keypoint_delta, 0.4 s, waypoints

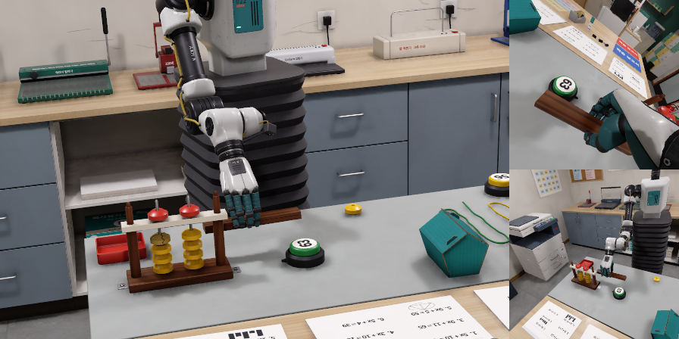R -46 706 1758, 9 100 2, 21 0 -98, 27, tips 13 23 124, 21 64 126, 4 66 125, -12 66 122, -28 89 109. Base. Camera 1590, -2 32 95, 100 6 0

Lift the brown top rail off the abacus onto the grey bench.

R516562512502499484496499513t501519495i500490497m500495498r500497499l500500500 B500500500
